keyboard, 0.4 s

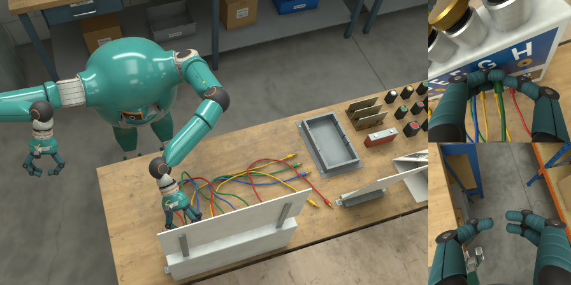R -571 1291 611, -13 82 -56, -98 -18 -4, 18, tips 0 -18 129, 12 17 131, -12 17 130. L -81 1327 422, 36 62 -69, -90 42 -9, 3, tips 0 12 129, 12 1 126, -12 -16 131. Base. Camera 2390, 0 87 50, 100 0 0

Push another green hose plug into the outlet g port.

L> a6 w19 e3 l4 z15 thumb 0 4 0 index 0 -14 3 middle 0 0 -1
